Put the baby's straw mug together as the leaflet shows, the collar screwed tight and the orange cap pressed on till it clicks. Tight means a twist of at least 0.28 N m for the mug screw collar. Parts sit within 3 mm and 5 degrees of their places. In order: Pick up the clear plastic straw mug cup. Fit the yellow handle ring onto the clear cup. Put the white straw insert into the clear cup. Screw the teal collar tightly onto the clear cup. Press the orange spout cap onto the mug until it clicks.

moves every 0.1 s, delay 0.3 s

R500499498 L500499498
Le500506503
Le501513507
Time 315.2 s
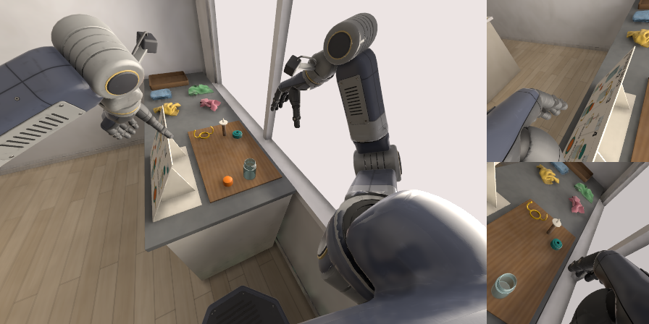C545 R530565366500600500455500589096t515488623i521606624m504606625r487607622l472604602e583576321 L436561339516592535594496466096t515512623i521394624m504394625r487393622l472396602e394536265 E473545

R499499499 L499500499e501519509
Le501515507
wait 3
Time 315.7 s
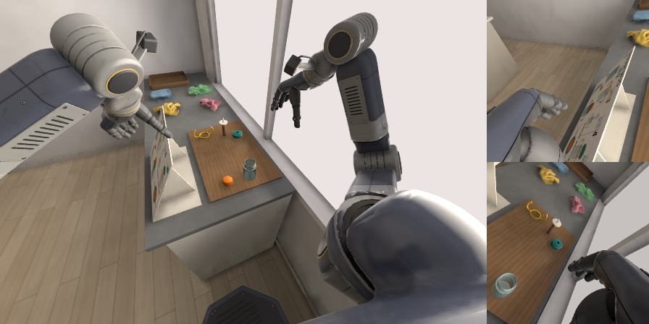C545 R530565366500600500455500589096t515488623i521606624m504606625r487607622l472604602e583576321 L436561339516592534594496466096t515512623i521394624m504394625r487393622l472396602e395540268 E473545

B500502497
B500508489
B500517477
B501526465
B502534455
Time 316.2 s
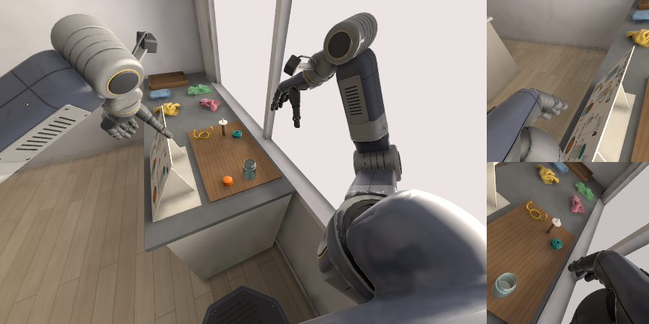C545 R530566366500600500455500589096t515488623i521606624m504606625r487607622l472604602e583576321 L436561339516592534594496466096t515512623i521394624m504394625r487393622l472396602e395542268 E473545

B502541445
B503547437
B504551431
B504554427
B504556424
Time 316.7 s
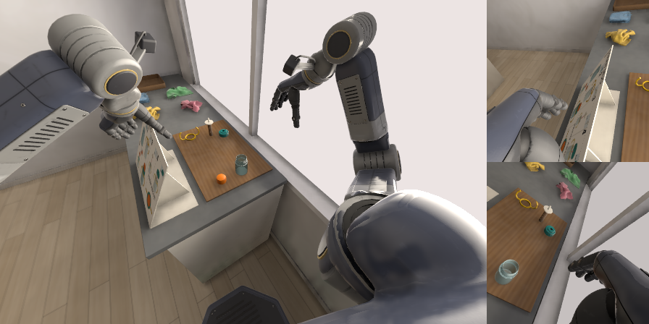C545 R530565366500600500455500589096t515488623i521606624m504606625r487607622l472604602e583575324 L436561338516592535594496466096t515512623i521394624m504394625r487393622l472396602e395542267 E473545

B504556423
B504555425
B504553429
B504549434
B503543441
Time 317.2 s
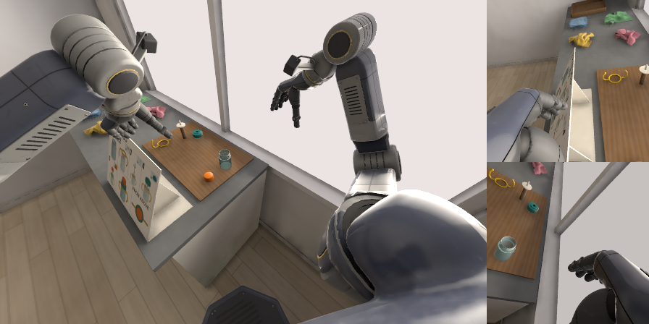C545 R530565366500600500455500589096t515488623i521606624m504606625r487607622l472604602e583576325 L436561339516592535594496466096t515512623i521394624m504394625r487393622l472396602e396542267 E473545

B502537450
B501529460
B501521470
B500513482
hold
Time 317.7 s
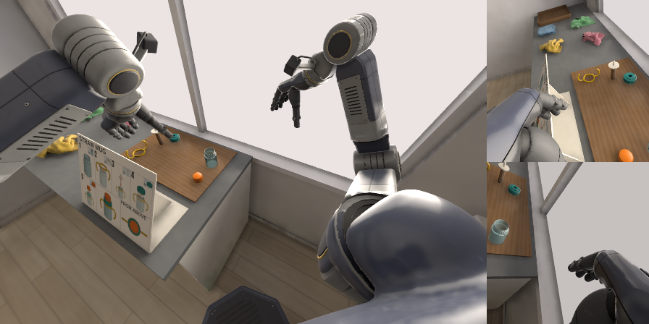C545 R531565366500600500455500589096t515488623i521606624m504606625r487607622l472604602e584576323 L436562339516592535594496465096t515512623i521394624m504394625r487393622l472396602e396542268 E473545

hold
hold
hold
hold
hold
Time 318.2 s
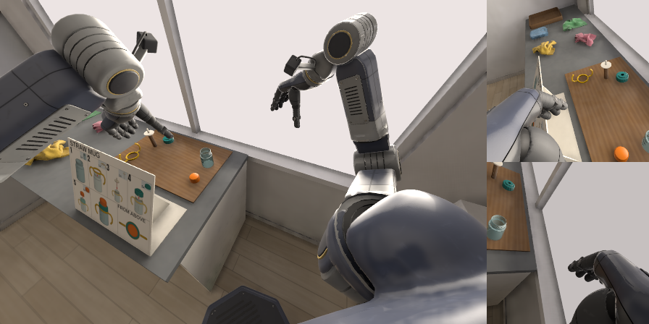C545 R530565366500600500455500589096t515488623i521606624m504606625r487607622l472604602e583576321 L436561339516592535594496465096t515512623i521394624m504394625r487393622l472396602e395542269 E473545

hold
Lr500504501
Li501500500m501500500r500524499l501512505
Li502500500m502500500r501558481l505543504
Lr502560455l507563481
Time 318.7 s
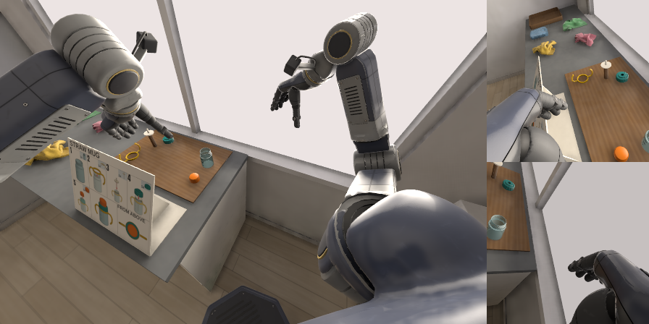C545 R530565366500600500455500589096t515488623i521606624m504606625r487607622l472604602e583576321 L436561339516592535594496466096t515512623i521394624m504394625r487393622l472396602e395542269 E473545

Li502500500r502539451l505551456
Lr502512467l503523458
hold
Ll500499491
R498500499500501501500 Lt500495501i500509501m500506500r500499495l500499495
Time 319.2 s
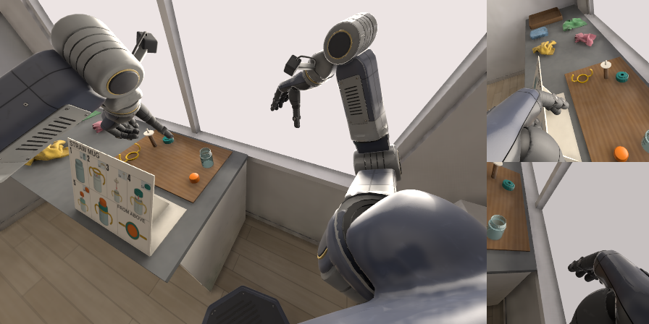C545 R530565366500600500455500589096t515488623i521606624m504606625r487607622l472604602e583576321 L436561339516592534594496466096t515512623i523395624m506394625r489460576l478462576e395542269 E473545

R495504500501502503500e502506497 L500498498t500488501i500515501m500512500e500496498
R490509502503505507500t500505501i500495501m500495500r500495500l500497502e505511493 Li500514500m500512500e500493497
R484516504504509513500e507520488 L499498498t500487500i500511500m500512500
R478524506505511518500i500494501m500495500r500495500l500497502e502533485 Lt500487500i500512500m500512500
R472531508505514523500t500503501i500499500m500499500r500496500l500497502e492549483 L499501499t500486500i500513500m500512500
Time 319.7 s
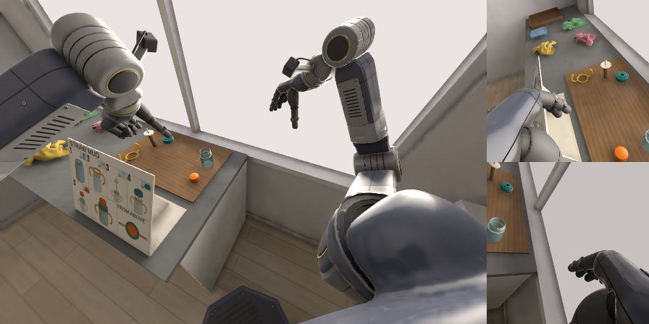C545 R529567366496600501457498590096t515488623i521606624m504606625r487607622l472604602e584576320 L436561339516592535594496466085t515504624i524407626m506402625r490460567l478461560e395541268 E473545

R468534509505515526500t500511502i500495501m500498500e479562480 Lt500487500i500512500m500512500
R467536509504515527500t500502500i500501500m500499500e469567474 Lt500489500i500512500m500512500
R468538509502515527500t500508501i500496501m500497500 Lt500490500i500505500m500512500
R469539509501514527500t500513501i500492501m500495500 Lt500491500i500505500m500505500
R469541508500512526500t500497499i500500499m500499500 Lt500498500m500505500
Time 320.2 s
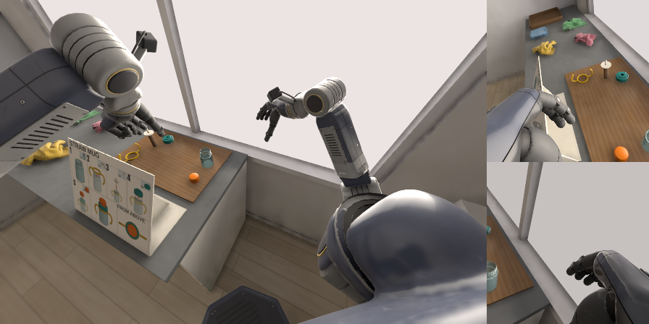C545 R513582372460590514486478597086t515498625i521598626m504601625r488599622l472599605e581598312 L436561339516592534594496466048t515485624i524425625m506420625r490460566l478461560e395540268 E473545

R470542509499511526500i500503499 L500500498t500497500
R470543509498510526500 Lt500497499i500503499m500503499
R470544509497509526500 Lt499500500i500501500m501501500
R471543509497507525500 Lt500496499i500503499m500503499
R472542509497506522500 Lt500501500i500499500m500500501
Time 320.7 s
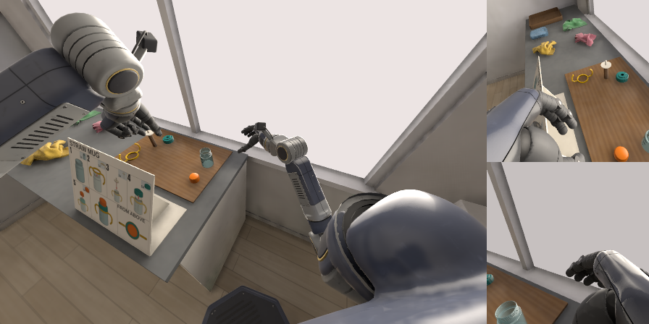C545 R495603379426561528521481596084t515498625i521597626m504598625r488599622l472599605e560627289 L436561339516592534594496466031t515477624i524431625m506431625r490460566l478461560e395540268 E473545

R472539509498505518500 Lt501496500i500501500m500502500r500500499
R473535510498503513500 Lt501491498i499504499m500504498r500500497l500500498
R475530510499502508500 Lt500501501i500499501m500499500r500500499l501500500
R479523509500501504500 Lr500500501
R483516507 Ll500500501
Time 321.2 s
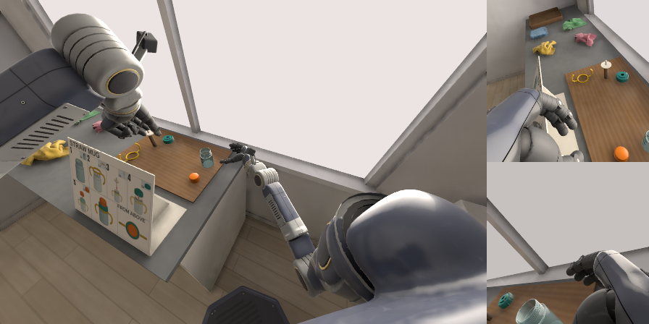C545 R478625384411529535536497593087t515496624i521598625m504599625r488599622l472599605e547635274 L436561339516592535594496466026t515473624i524433625m506433625r490460566l478461559e395540268 E473545

R489510504 Lt500502500i500499500
R493506502
hold
hold
hold
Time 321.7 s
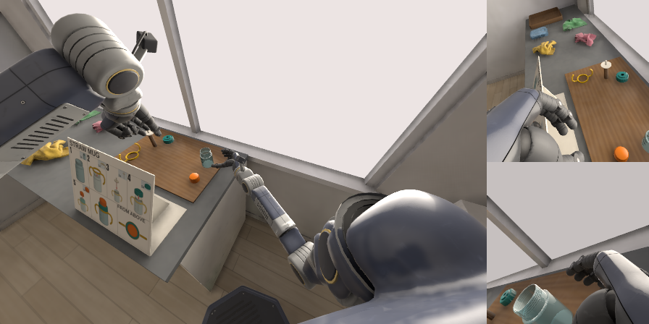C545 R469635388410524536537500593087t515496624i521598625m504599625r488599622l472599605e544634278 L436561339516592534594496466028t515475624i524432626m506431625r490460566l478461559e395540268 E473545

hold
hold
hold
R501499499 L501499498
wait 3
R494501501t500503500i500499500m500498500r500499500
R487503504499500500500t500506500i500495500m500495500r500495500l500498501
